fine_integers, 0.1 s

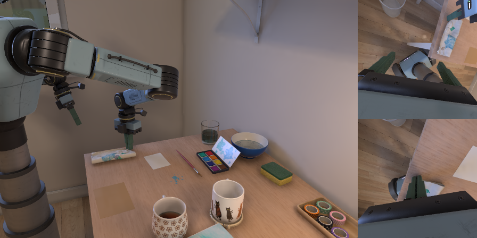R 382 -180 14, -6 -5 -100, -15 -99 6, 2. L 344 55 105, 1 -41 -91, -65 -70 31, 110. Camera -465 -789 577, 84 37 -39, 41 -91 0
38164,-18030,1351,30792,-2384,-885,193,34390,5515,10524,25714,-9370,2195,11000

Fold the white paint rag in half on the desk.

38086,-18479,1250,30791,-2374,-922,125,34394,5496,10518,25714,-9370,2196,11000
